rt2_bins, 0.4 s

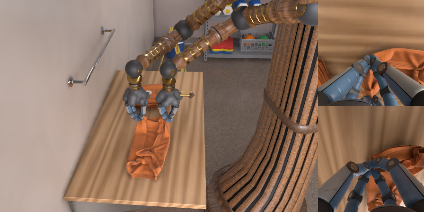R 660 -160 80, 0 -1 -100, -48 88 -1, 0, tips 0 -8 180, 13 -3 177, -1 12 178, -9 1 181. L 504 -114 80, -1 -3 -100, -48 88 -2, 1, tips 0 7 182, 8 -3 183, 1 -14 179, -10 -1 181. Base. Camera 788 1174 1080, -15 -81 -57, -98 20 -3

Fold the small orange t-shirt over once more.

0 133 142 146 118 131 128 255 128 128 128 128 128 128 128 128 128 128 128 128 133 143 146 118 131 130 255 128 128 128 128 128 128 128 128 128 128 128 128 128 128 128
